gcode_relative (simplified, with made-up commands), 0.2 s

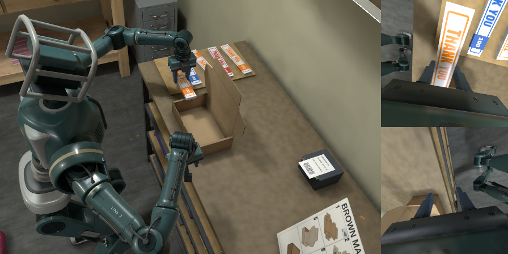R 384 -241 970, 18 18 -97, -98 1 -18, 55. L 537 222 929, -1 1 -100, 100 2 -1, 44. Base. Camera 89 -892 2039, 27 58 -77, 93 -36 5

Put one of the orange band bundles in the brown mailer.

T2 G91 G1 X-2.7 Y-43.6 Z-0.2 A0.1 B0.0 C-0.5 S38.5
